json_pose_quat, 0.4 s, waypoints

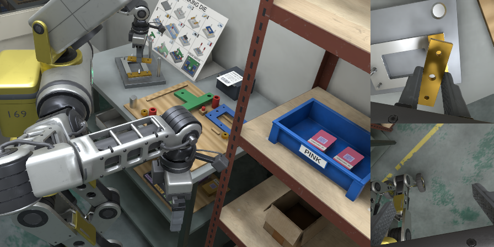R 275 -375 317, 0 0 -100, 0 -100 0, 110. L 285 537 109, 0 0 -100, -23 -97 0, 27. Base. Camera 153 -895 985, 19 74 -65, 98 -16 10
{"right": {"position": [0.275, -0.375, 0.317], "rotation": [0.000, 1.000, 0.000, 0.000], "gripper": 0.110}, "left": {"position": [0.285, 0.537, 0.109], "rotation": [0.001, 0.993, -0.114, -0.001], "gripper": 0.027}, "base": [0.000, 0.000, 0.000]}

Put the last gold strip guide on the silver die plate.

{"right": {"position": [0.275, -0.375, 0.316]}, "left": {"position": [0.263, 0.647, 0.106], "rotation": [-0.003, 0.997, 0.076, -0.003], "gripper": 0.000}}
